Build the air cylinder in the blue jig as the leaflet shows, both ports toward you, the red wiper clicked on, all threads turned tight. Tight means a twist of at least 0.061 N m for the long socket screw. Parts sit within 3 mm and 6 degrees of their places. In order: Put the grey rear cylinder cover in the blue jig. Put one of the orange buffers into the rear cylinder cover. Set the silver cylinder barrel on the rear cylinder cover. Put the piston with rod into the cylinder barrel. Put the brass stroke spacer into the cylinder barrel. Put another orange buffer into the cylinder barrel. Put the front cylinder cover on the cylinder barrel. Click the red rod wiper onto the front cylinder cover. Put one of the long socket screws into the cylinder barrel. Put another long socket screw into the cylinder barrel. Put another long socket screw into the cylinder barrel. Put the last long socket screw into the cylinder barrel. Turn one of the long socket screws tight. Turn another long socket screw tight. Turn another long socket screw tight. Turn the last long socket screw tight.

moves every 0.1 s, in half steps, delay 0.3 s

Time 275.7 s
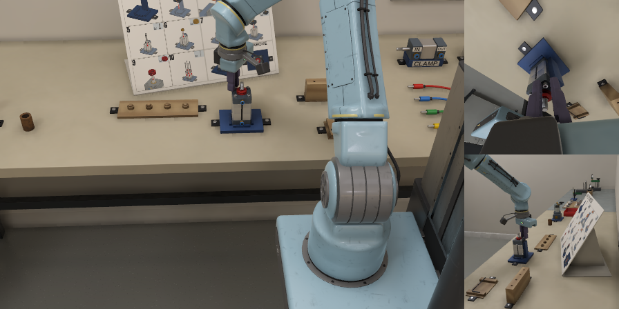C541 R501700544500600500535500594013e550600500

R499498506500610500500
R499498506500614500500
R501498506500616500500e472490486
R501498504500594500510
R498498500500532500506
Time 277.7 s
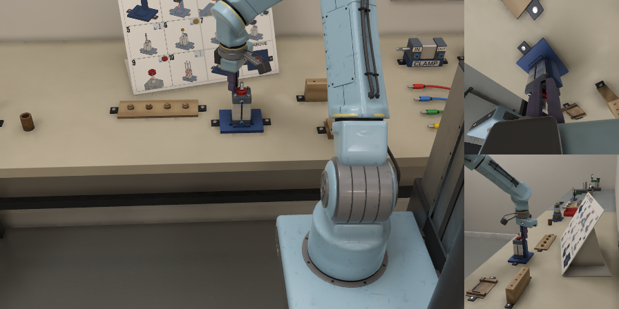C541 R501700545500600499551500586007e550600501

R500500502500540500500
R500500502500538500500
R500500502500538500500
R500500502500532500510
R498500498500486500506e507502505
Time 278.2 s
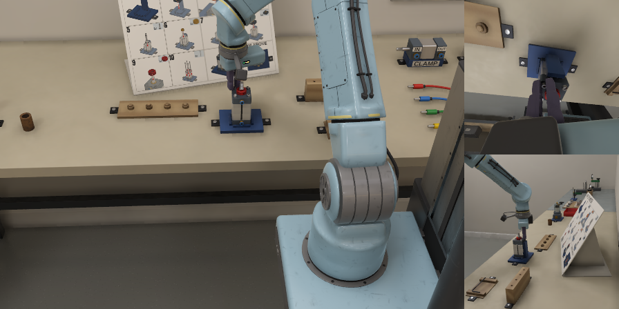C541 R501700546500600499593500538006e545599498

R495500495500424500500
R499500494500392500500
R500500492500388500500
R503500493500388500500e534512515
R503500495500388500487
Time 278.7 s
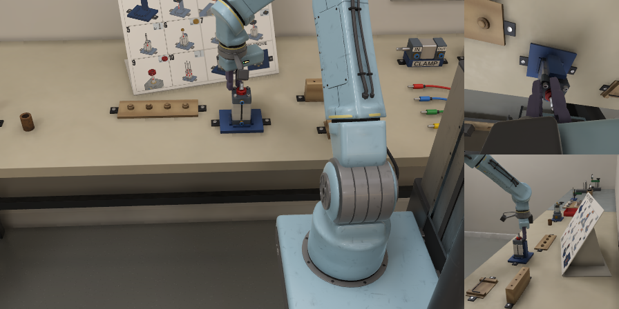C541 R501700545500600499577500564013e547599499

R502500500500446500500
R498500502500538500500
R497500505500594500500e477490489
R499500504500612500500
R499500506500616500500
